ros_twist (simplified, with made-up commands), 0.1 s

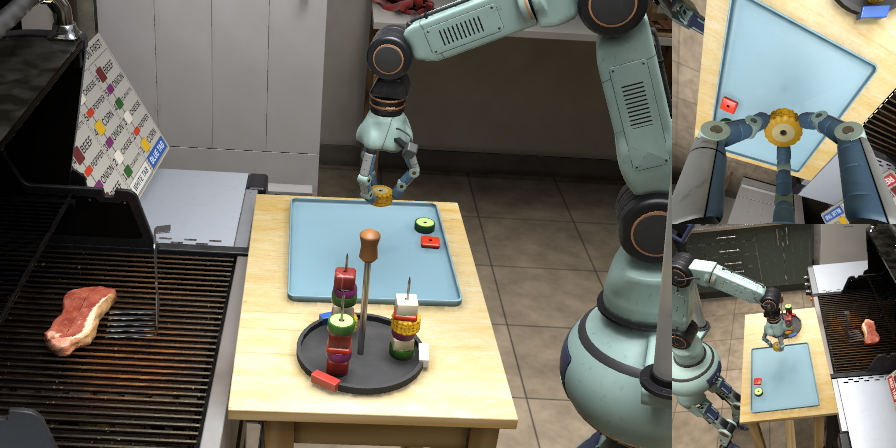R 431 55 1101, 0 -2 -100, 97 26 0, 38, tips 0 -27 147, 23 13 147, -24 14 146. Base. Camera 18 1499 1832, 28 -83 -47, -94 -35 6

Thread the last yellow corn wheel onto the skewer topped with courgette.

twist: {linear: {x: -0.021, y: 0.214, z: 0.095}, angular: {x: 0.00, y: 0.00, z: 0.00}}
gripper: {position: 0.024}
thumb: {thumb_x: 0.000, thumb_y: 0.000, thumb_z: 0.000}
index: {index_x: 0.000, index_y: 0.000, index_z: 0.000}
middle: {middle_x: 0.000, middle_y: 0.000, middle_z: 0.000}
cmd_vel: {linear: {x: 0.000, y: 0.000}, angular: {z: 0.00}}
